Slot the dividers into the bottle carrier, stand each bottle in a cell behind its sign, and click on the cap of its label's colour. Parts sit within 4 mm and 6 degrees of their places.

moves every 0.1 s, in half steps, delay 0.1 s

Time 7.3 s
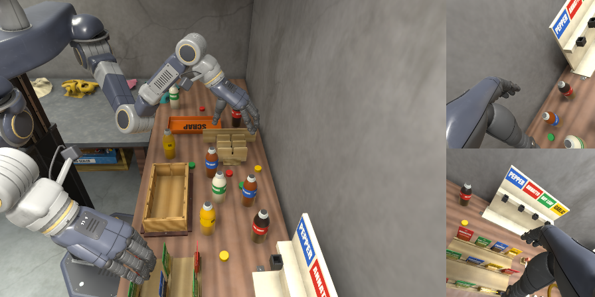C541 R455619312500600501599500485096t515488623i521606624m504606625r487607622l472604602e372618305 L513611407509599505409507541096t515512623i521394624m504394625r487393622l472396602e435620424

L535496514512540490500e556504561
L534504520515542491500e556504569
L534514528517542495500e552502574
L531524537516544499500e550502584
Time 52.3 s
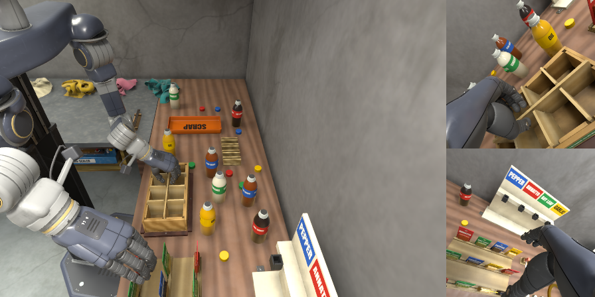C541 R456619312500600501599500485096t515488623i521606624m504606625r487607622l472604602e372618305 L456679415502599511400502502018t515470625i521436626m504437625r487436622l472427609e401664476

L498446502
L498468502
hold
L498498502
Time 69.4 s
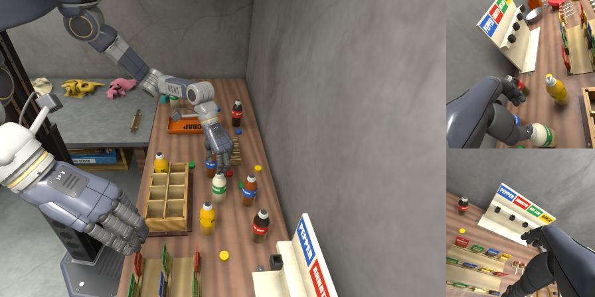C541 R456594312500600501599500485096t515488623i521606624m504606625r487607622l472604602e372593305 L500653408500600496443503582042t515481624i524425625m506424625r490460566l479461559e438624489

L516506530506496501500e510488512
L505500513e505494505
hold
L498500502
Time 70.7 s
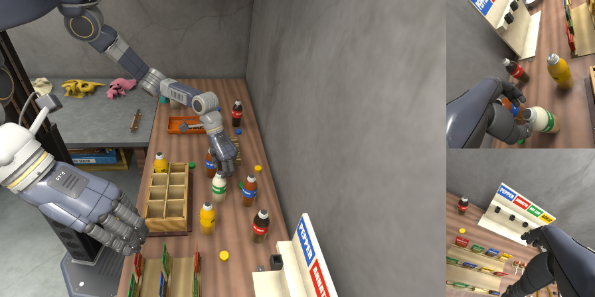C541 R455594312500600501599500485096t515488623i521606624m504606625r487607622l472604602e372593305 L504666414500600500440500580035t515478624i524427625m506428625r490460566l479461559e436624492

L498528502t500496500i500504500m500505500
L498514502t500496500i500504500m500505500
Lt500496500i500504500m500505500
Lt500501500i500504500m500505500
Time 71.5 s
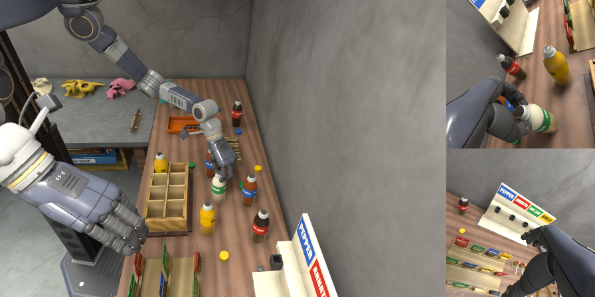C541 R455594312500600501599500485096t515488623i521606624m504606625r487607622l472604602e372593305 L504672414500600500440500580026t514476625i524436626m506435625r490460566l479461559e435626491

Lt501489498i499502499m500506499r500500497l501499498
Lt501492498m500504499
Li499503499m500504499r500500497l501500497
Lt501491498i500505499m500505498r500500497l500500498
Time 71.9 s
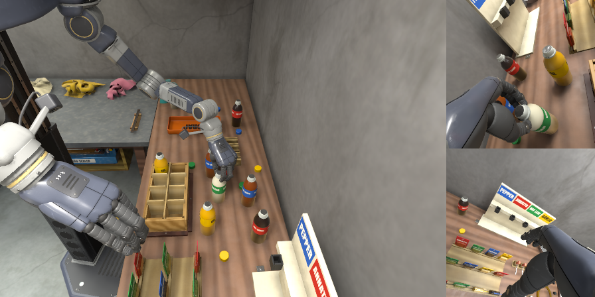C541 R455594312500600501599500485096t515488623i521606624m504606625r487607622l472604602e372593305 L504672414500600500440500580023t515474624i523436625m506436625r490460564l479460557e435626491

L498488502t501490498r500500497l500500498
L498474502m500505498r500500497l500500498
L492448499500498498500i499505498r500500497l500499498
L482424499i499506498l500499498e510490510
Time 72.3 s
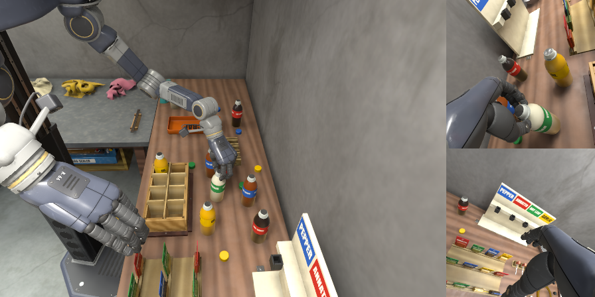C541 R456594312500600501599500485096t515488623i521606624m504606625r487607622l472604602e372593305 L504668414500600500440500580022t515473624i524436626m506437625r490460560l479460554e435625491

L462414495502496498500t501490498r500499498l500499498e506492511
L441418491501494496500t501489497m500505498r500499498l500499498e497500505
L424434486499494496500t501487497i499507498m500506498e486510501
L414448484500496498500r500499499l500499499
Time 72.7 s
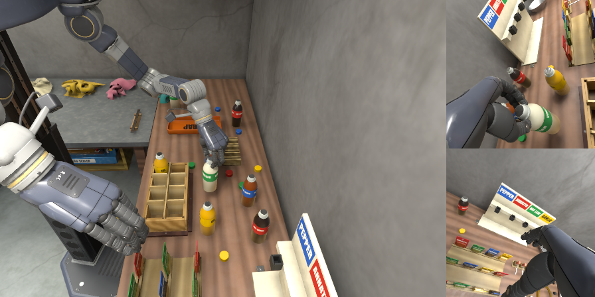C541 R455594312500600501599500485096t515488623i521606624m504606625r487607622l472604602e372593305 L494651412503600500437502578021t515473624i524436625m506437625r490459557l478459552e435625493

L405464481500496498500
L401476480500494498500i498507498r500498499
L397484481
L399488480502496498500
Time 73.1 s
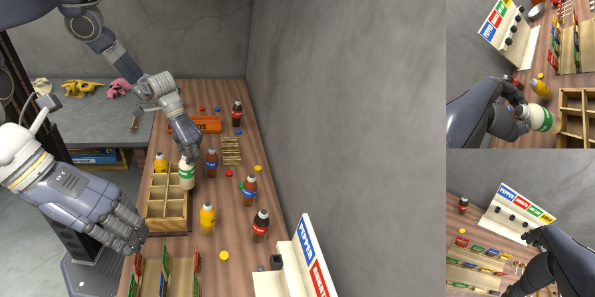C541 R455594312500600501599500485096t515488623i521606624m504606625r487607622l472604602e372593305 L473644407505600500435503575021t515473624i524436625m506437625r490458556l478458551e428630491

L403494481500494498500e465518484
L409502482500496498500e465516486
L430510487500498498500e466514490
L456516494500498500500
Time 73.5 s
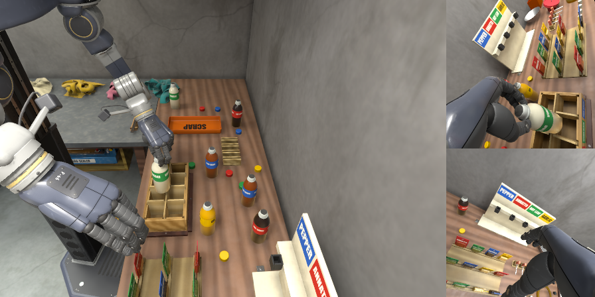C541 R455594312500600501599500485096t515488623i521606624m504606625r487607622l472604602e372593305 L453644403507600500432505573021t515473624i524436625m506437625r490457556l478458551e419634488

L480512500500498500500
L492504501
hold
hold
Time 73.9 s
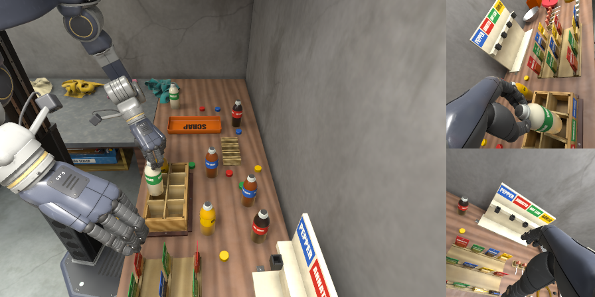C541 R456594312500600501599500485096t515488623i521606624m504606625r487607622l472604602e372593305 L449646402507600500431505572021t515473624i524436625m506437625r490457556l478458551e414636487

L498510502
L498522502502500498500
L497530505
L497534505500500498500
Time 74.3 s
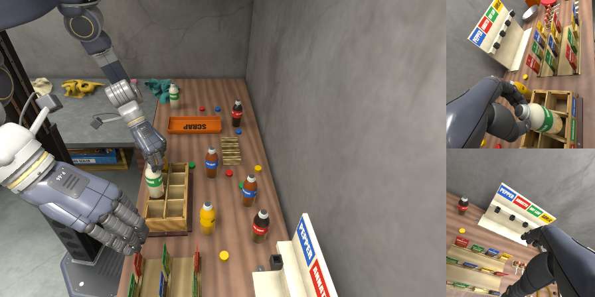C541 R456594312500600501599500485096t515488623i521606624m504606625r487607622l472604602e372593305 L449650402508600501431505573021t515473624i524436625m506437625r490457556l478458551e411637487

L496538503
L496538503
L497536505
L498540502
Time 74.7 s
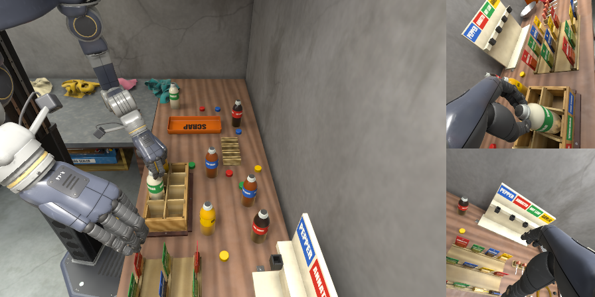C541 R455594312500600501599500485096t515488623i521606624m504606625r487607622l472604602e372593305 L449658402509600501431505573021t515472624i524436625m506437625r490457556l478458551e397639486

L496548501t500489497i499507498
L493546503t500495499i500503499m500502499
L497532505t500501500i500499500m500499500
L501518504t500502500i500498500m500498500
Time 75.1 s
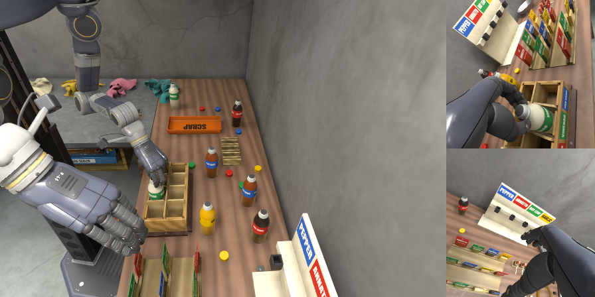C541 R455594312500600501599500485096t515488623i521606624m504606625r487607622l472604602e372593305 L449668402509600501431505573022t515473624i524436625m506437625r490457556l478458551e376638476

Lt500503500i500497500m500497500
Lt500504500i500496500m500496500
L496502503t501506500i500493500m500492500r500502502l500501501
Lt501504500i500493500r500502506l501502505
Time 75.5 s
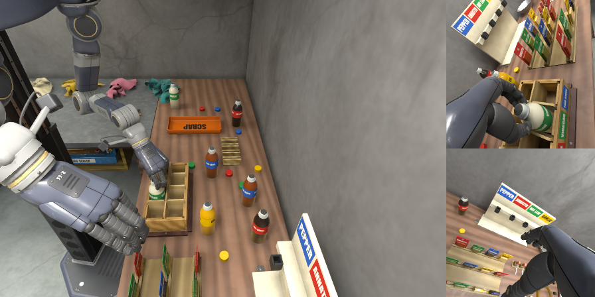C541 R456594312500600501599500485096t515488623i521606624m504606625r487607622l472604602e372593305 L449670402509600501431505573030t515477624i524431625m506433625r490457556l478458551e375638476

Lt500502500i500497500r500500505l500501503
Lr500500503l501501505
L498488502r500500502l500501504
L498474502
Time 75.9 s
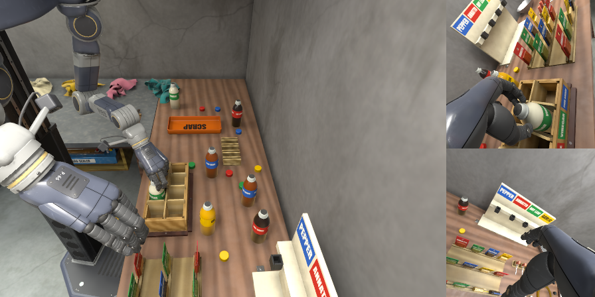C541 R455594312500600501599500485096t515488623i521606624m504606625r487607622l472604602e372593305 L449670402509600501431505573038t515480624i524427625m506427625r491459562l479460556e375638476

L504466499r499500502
L508470499500502500500r499500502l501500501
L510476500r500500502e619506561
L512478498500502502500r500500502e640494563
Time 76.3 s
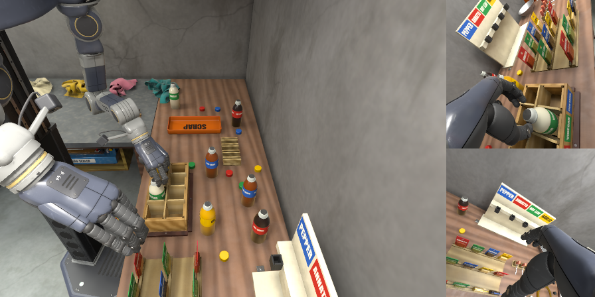C541 R455594312500600501599500485096t515488623i521606624m504606625r487607622l472604602e372593305 L450663402509600501432505573038t515480624i524427625m506427625r490459564l479461559e384639480

L515476495t500502500i500498500m500497500e617486537
L539480482498504502500r500501501e614476509
L569488467499506504500
L585496456499506504500
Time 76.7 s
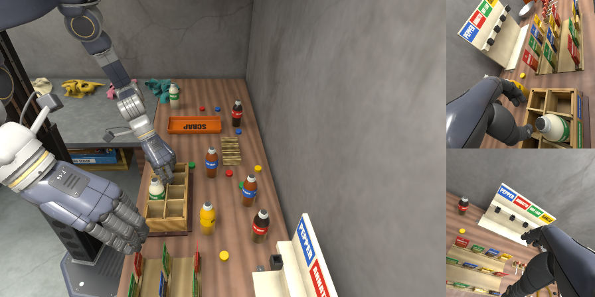C541 R455594312500600501599500485096t515488623i521606624m504606625r487607622l472604602e372593305 L458659399507600501434504575041t515481624i524425625m506425625r490460566l479461559e411637489

L589502455499506504500
L590508459499508504500
L590510461499508504500
L584510462499506504500
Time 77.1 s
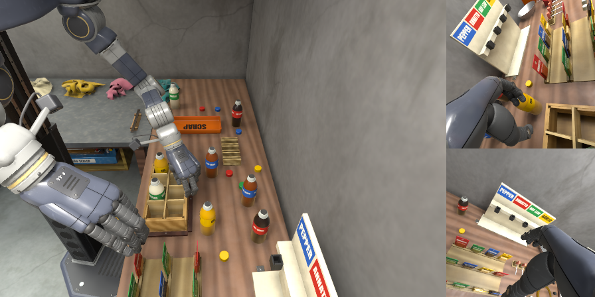C541 R456594312500600501599500485096t515488623i521606624m504606625r487607622l472604602e372593305 L477660388503600501438501578042t515482624i524425625m506424625r490460566l479461559e434627482

L577510465496506503500e552454462
L560510475498504502500
L542508486498502500500
L522506496
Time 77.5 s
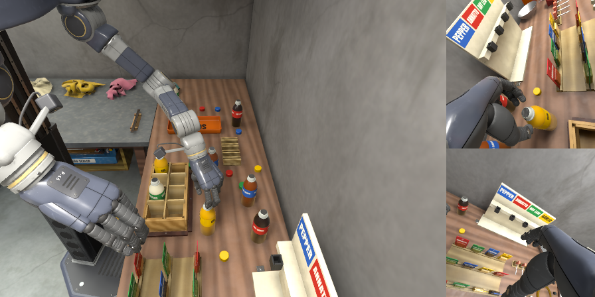C541 R456594312500600501599500485096t515488623i521606624m504606625r487607622l472604602e372593305 L492662380500600501440499580042t515482624i524425625m506424625r490460566l479461559e446617474

hold
hold
hold
hold
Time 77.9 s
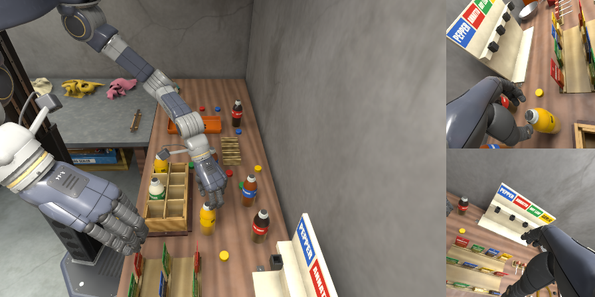C541 R455594312500600501599500485096t515488623i521606624m504606625r487607622l472604602e372593305 L494663380500600500441500580042t515482624i524425625m506424625r490460566l479461559e446616473

hold
L498510502
L498520502t500496500i500504500m500504500
L498530502500502500500t500495500i500505500
L498536502t500495500i500505500m500504500
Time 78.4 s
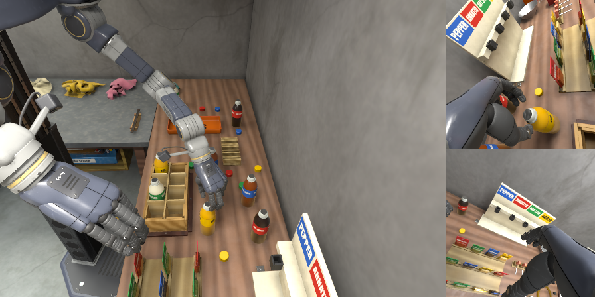C541 R455594312500600501599500485096t515488623i521606624m504606625r487607622l472604602e372593305 L494665380500600500441500580040t515481624i524426625m506425625r490460566l479461559e446617472

L498532502500500500500t500496500i500505500m500504500
L496520503t500497500i500505500m500504500
L498508502t500497500i500505500m500504500
L498502502t500496500i500505500m500504500
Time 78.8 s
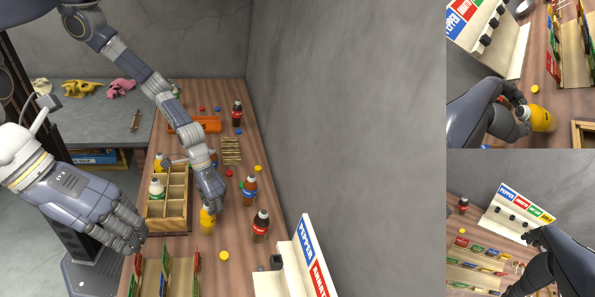C541 R455594312500600501599500485096t515488623i521606624m504606625r487607622l472604602e372593305 L494672380500600500441500581028t515475624i524433625m506431625r490460566l479461559e444618472

Lt500501500i500499500m500504500
Li500499500m500504500
Lt500497500i499503500m500501500
Lt501491499i499506499m500502499r500500499l500500499
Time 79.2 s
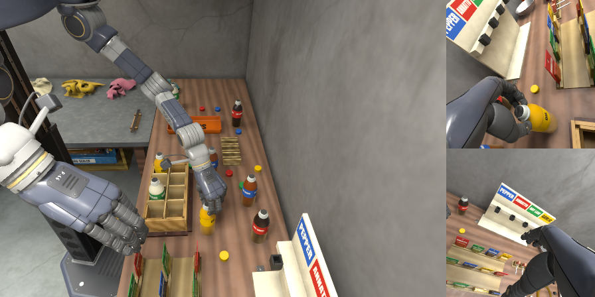C541 R455594312500600501599500485096t515488623i521606624m504606625r487607622l472604602e372593305 L494672380500600500441500581026t515476624i524434626m506435625r490460566l479461559e444618471

Lr500500497l500500497
Lt500491498i500505499m500503499
Lm500504499r500500497l500500497
Lr500500497l500499498
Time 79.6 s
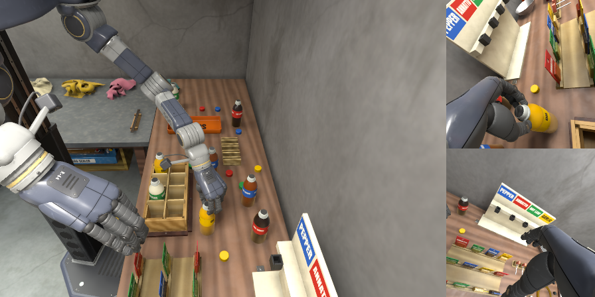C541 R455594312500600501599500485096t515488623i521606624m504606625r487607622l472604602e372593305 L494672380500600500441500581023t515474625i524436626m506435625r490460563l479461557e444618471

L499498504r500499498
L498486509t501492498m500503499
L497472517500502500500r500499499
L493454540500506498500t501492498i499506498
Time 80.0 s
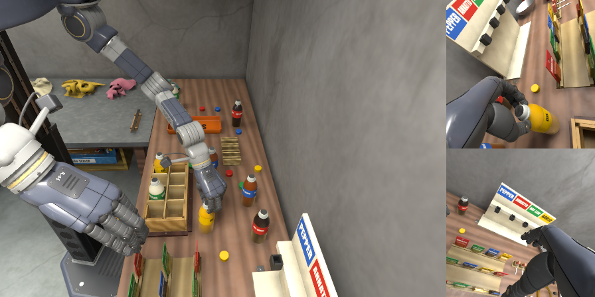C541 R456594312500600501599500485096t515488623i521606624m504606625r487607622l472604602e372593305 L494670381500600500441500581022t515473624i524436626m506436625r490459561l478460555e444619472

L488444567500508498500t501491498m500503499r500499499l500500499e491510561
L484446586500508498500t501490498i498507498m500504499r500499499e483514572
L481450595500508498500t502488497m500504498r500499498l500499498e473516572
L475452596500510498500e462518568
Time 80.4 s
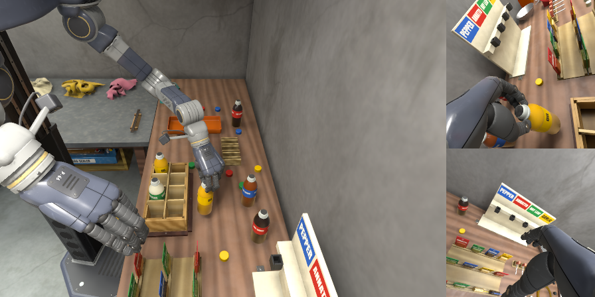C541 R455594312500600501599500485096t515488623i521606624m504606625r487607622l472604602e372593305 L492660396502600500446502584021t515473624i524436626m507436625r490458559l478460554e442621484

L467454594500510498500t502486497i499509498m499505498r500499498e457518563
L455454588500510498500
L444452582500510498500i499509497m500506498r499499498l500500499
L433452576502510498500
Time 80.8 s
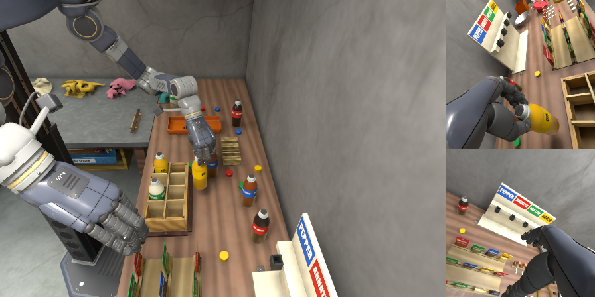C541 R456594312500600501599500485096t515488623i521606624m504606625r487607622l472604602e372593305 L485650415505600498452504587021t515472624i524436626m506437625r490457557l478459552e431626498

L425456569502510500500
L424462563500510500500e437518522
L429472556500508500500e435518514
L447488542502506500500e443516502
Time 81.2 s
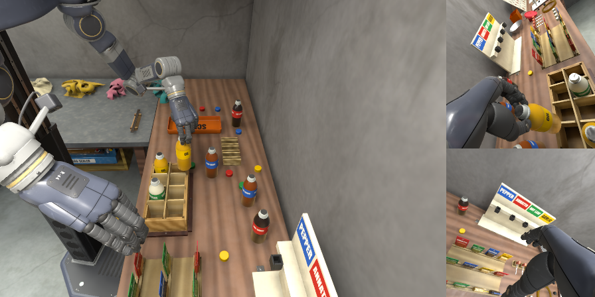C541 R455594312500600501599500485096t515488623i521606624m504606625r487607622l472604602e372593305 L469641430507600498458505591021t515472625i525437626m506437625r489457556l478459552e416631505

L466502527502506500500e457514496
L482506513e477508496
Le496502501
hold
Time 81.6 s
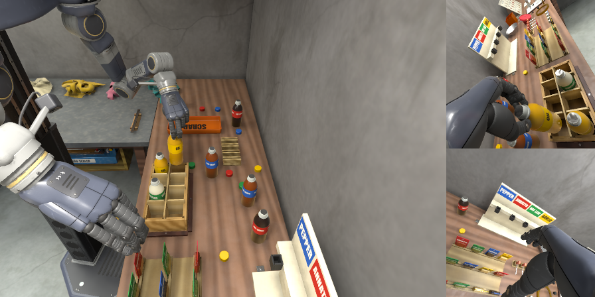C541 R455594312500600501599500485096t515488623i521606624m504606625r487607622l472604602e372593305 L463641434507600498461504592020t515472625i525437626m506437625r489457556l478459552e406634504

hold
L496510503
L496522501498500498500
L496528501
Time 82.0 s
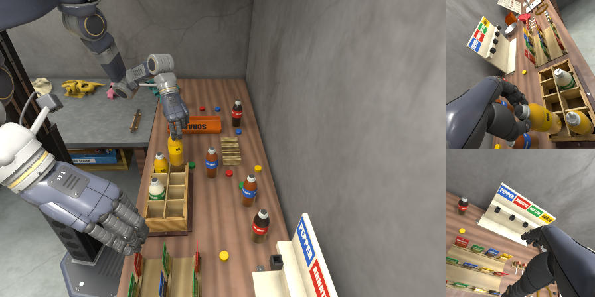C541 R456594312500600501599500485096t515488623i521606624m504606625r487607622l472604602e372593305 L463643434507600498461504592020t515472625i525437626m506437625r489457556l478459552e405635504

L496532503
L496536503
L496538503e466508482
L497548505e468502492
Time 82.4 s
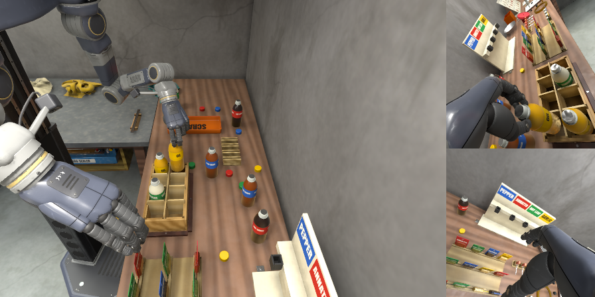C541 R455594312500600501599500485096t515488623i521606624m504606625r487607622l472604602e372593305 L463651434507600497461505592020t515472625i525437626m506437625r489457556l478459552e396637498

L499556504
L496560503t503486496i498509497m500504498l501499499
L495560505t502489497i498507498m500503499l500500499e500482557
L497546505t500496499i499502499m500501499l500501500e507484548
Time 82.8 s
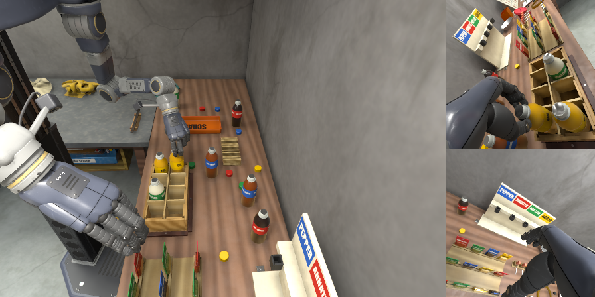C541 R455594312500600501599500485096t515488623i521606624m504606625r487607622l472604602e372593305 L463664434507600498461505592020t515472624i525437626m506437625r489457556l478458551e391637500

L496528503t499501500i500499500m500499500l500501501
L498512500t500502500i500498500m500498500l500500501
L498504502t500503500i500497500m500497500
Lt500505500i500496500m500496500
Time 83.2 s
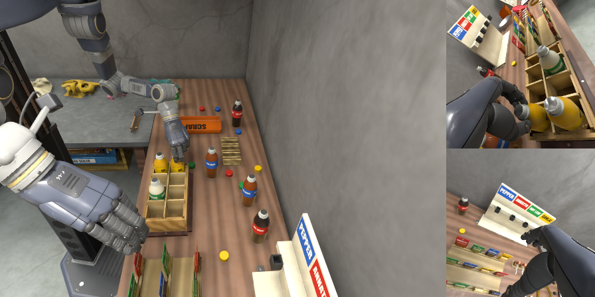C541 R455594312500600501599500485096t515488623i521606624m504606625r487607622l472604602e372593305 L463669435507600497461505592024t515474624i524434626m506435625r489457556l477459552e391634507

Lt500507500i500491500m500492500r500502503l500500502
Lt500504500i500493500r500501503l501502505
Li499497500m500496500r500502506l501501504
L498496502r500501504l501500502
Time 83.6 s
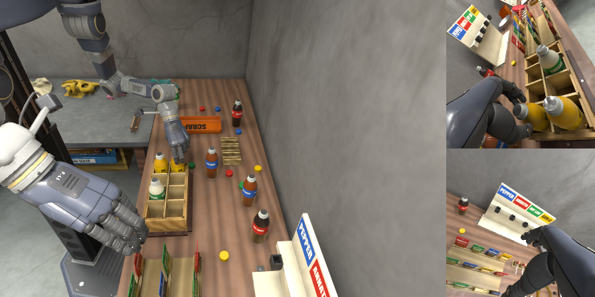C541 R455594312500600501599500485096t515488623i521606624m504606625r487607622l472604602e372593305 L463670435507600497461505592039t515480624i524426626m506427625r490458559l478460555e391634507

L498482500t500499500r500500503l501500502
L502466502m500501500r500500502
L525460512500494502500r500500502l500500502
L551462521501488504500t500502500i500498500m500498500r500500502e542508472
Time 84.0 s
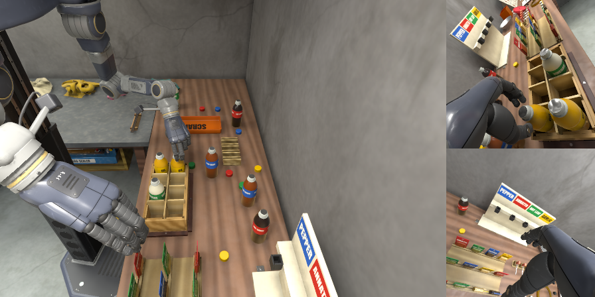C541 R455594312500600501599500485096t515488623i521606624m504606625r487607622l472604602e372593305 L464665435507600498460505592037t515479624i523427626m507427625r490459564l478460558e392635506

L575478531501484506500l501500501e571492507
L594494537501482506500
L603502538501482506500r500501501l501501501
L596506535501482504500
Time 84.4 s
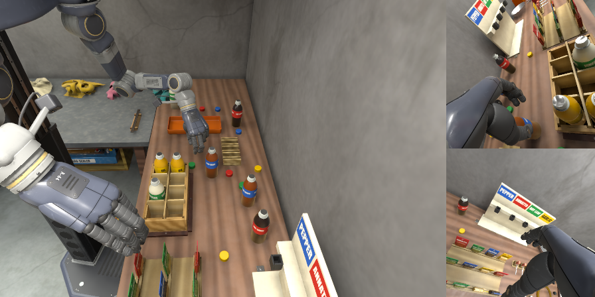C541 R456594312500600501599500485096t515488623i521606624m504606625r487607622l472604602e372593305 L482661442502600499449502586041t515481624i523425626m507425625r490459565l479460559e405634506

L572504527500486502500
L546502518500490500500
L522500510500494500500
hold
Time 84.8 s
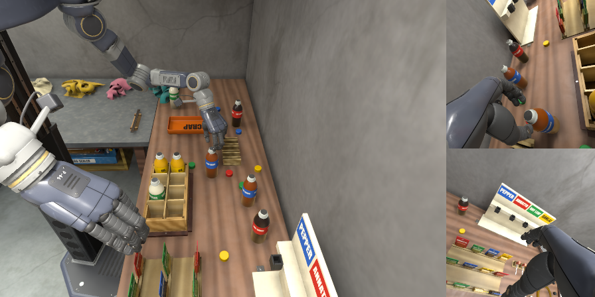C541 R456594312500600501599500485096t515488623i521606624m504606625r487607622l472604602e372593305 L496662446500600500441500581041t515481624i523425626m507425625r490460566l479461560e419628509

hold
hold
L498510502
L496522503t500495500i500505500m500504500
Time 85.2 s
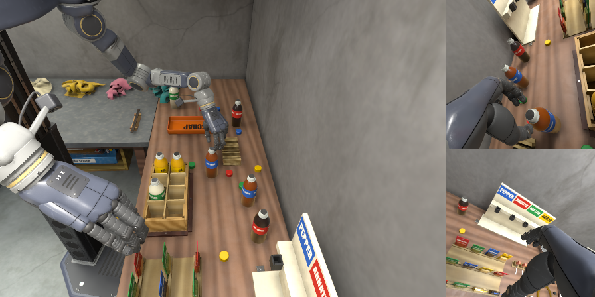C541 R455594312500600501599500485096t515488623i521606624m504606625r487607622l472604602e372593305 L496662446500600500441500581041t515481624i523425626m507425625r490460566l479461560e419628509

L496532503i500506500
L496536501t500495500i500506500m500504500
L498532500t500496500i500506500m500504500
L498522502t500496500i500506500m500504500
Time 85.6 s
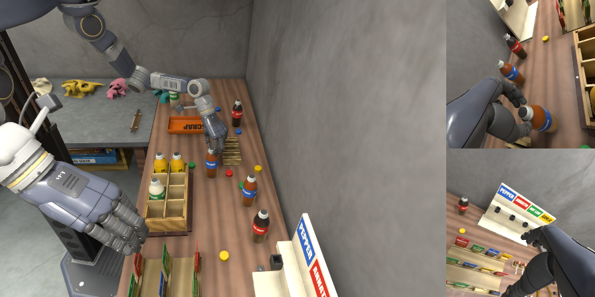C541 R455594312500600501599500485096t515488623i521606624m504606625r487607622l472604602e372593305 L496670446500600500441500581031t515476624i523431626m506429625r490460566l479461560e417629508

L498510502t500496500i500506500m500504500e501498504
Lt500495500i500502500m500504501
Lt500500499m500504500
Lm500505500
